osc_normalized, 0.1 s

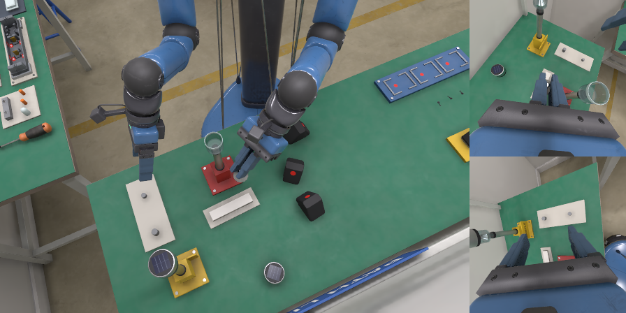R 562 -269 235, 46 -20 -86, -83 -45 -34, 78. L 573 -35 242, 50 -50 -71, -72 -70 -1, 11. Base. Camera 837 2 920, -40 -7 -91, -6 100 -5

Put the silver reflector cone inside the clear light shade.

[0.000, 0.000, 0.000, 0.000, 0.000, 0.000, -0.66, -0.137, -0.010, 0.094, 0.001, -0.004, -0.038, 0.82, 0.000, 0.000, 0.000]
